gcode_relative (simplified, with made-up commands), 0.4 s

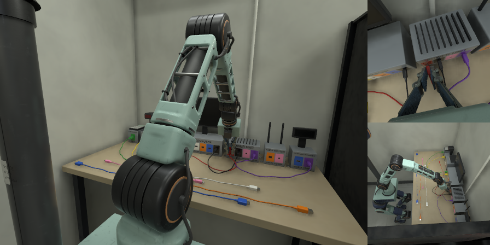R 673 -46 59, 49 -1 -87, -1 -100 0, 11. Base. Camera -218 -155 363, 91 37 -19, 38 -92 2

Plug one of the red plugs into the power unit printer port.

G91 G1 X14.1 Y0.0 Z1.6 A0.0 B-0.9 C0.3 S0.0
M100 (base) -0.3 0.0 0.0
